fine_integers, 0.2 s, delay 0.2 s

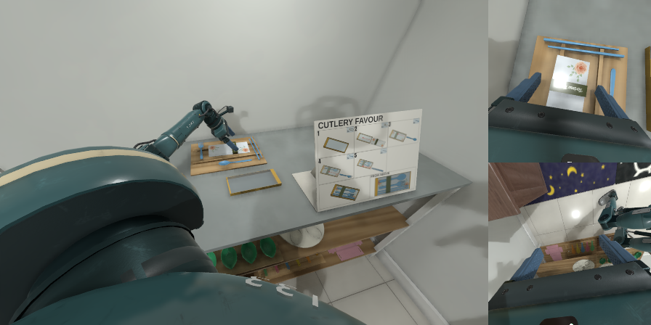R 286 -481 166, 8 16 -98, -87 49 1, 107. L 528 570 61, 53 -24 -81, -56 -82 -12, 104. Base. Head 45 40. Camera 89 60 486, 54 54 -64, 71 -71 0
28563,-48052,16574,-15130,25793,1409,10747,52803,57003,6093,27794,-9136,9350,10400,0,0,0,7863,6978

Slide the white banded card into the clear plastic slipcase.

28546,-48078,16565,-15129,25794,1407,10747,52877,56956,5779,27860,-9016,9374,9800,-15,1,2,7855,6978
